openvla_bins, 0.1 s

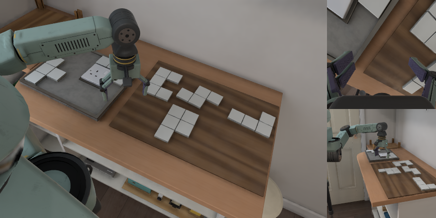R -125 -48 776, -11 62 77, 98 -8 20, 113. Base. Camera 644, 11 -63 -77

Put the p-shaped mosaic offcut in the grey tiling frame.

148 137 126 127 140 142 241 128 128 128
